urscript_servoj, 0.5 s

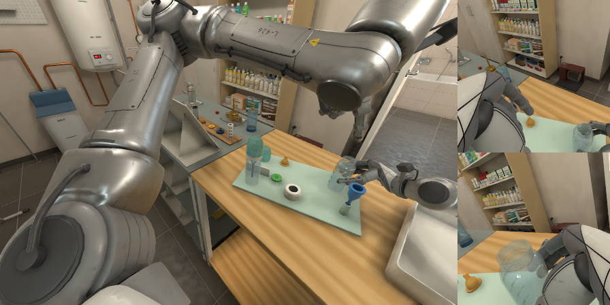R joints 66 39 -63 74 -83 26 -139, 724 63 81, -13 80 -58, 99 17 2, 49, tips 13 19 134, 25 83 135, 6 84 135, -11 81 131. L joints 113 60 -78 131 80 -99 149, 582 101 318, 31 -28 -91, -65 -76 0, 50, tips 11 -5 134, 16 -96 135, 7 -47 80, -11 -43 71. Torso joints 625. Base. Camera 123 58 500, 61 54 -58, 66 -75 0
servoj([1.1435, 0.6755, -1.0941, 1.2935, -1.4438, 0.4579, -2.4347]) # right
rq_move(135) # right
set_thumb([0.013, 0.019, 0.134]) # right
set_index([0.025, 0.083, 0.135]) # right
set_middle([0.006, 0.084, 0.135]) # right
set_ring([-0.011, 0.081, 0.131]) # right
servoj([1.9702, 1.0518, -1.3626, 2.2842, 1.4003, -1.7221, 2.6088]) # left
rq_move(131) # left
set_thumb([0.011, -0.005, 0.134]) # left
set_index([0.016, -0.096, 0.135]) # left
set_middle([0.007, -0.047, 0.080]) # left
set_ring([-0.011, -0.043, 0.071]) # left
set_torso([0.625])
set_base([0.000, 0.000, 0.0000])

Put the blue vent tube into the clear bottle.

servoj([1.1417, 0.6732, -1.0947, 1.2914, -1.4437, 0.4564, -2.4372]) # right
rq_move(171) # right
set_thumb([0.012, 0.038, 0.131]) # right
set_index([0.024, 0.073, 0.133]) # right
set_middle([0.007, 0.077, 0.133]) # right
set_ring([-0.011, 0.079, 0.130]) # right
servoj([1.8345, 0.8544, -1.4996, 2.2741, 1.1722, -1.6826, 2.7867]) # left
rq_move(132) # left
set_index([0.016, -0.097, 0.135]) # left
set_base([0.000, 0.000, 0.0005])
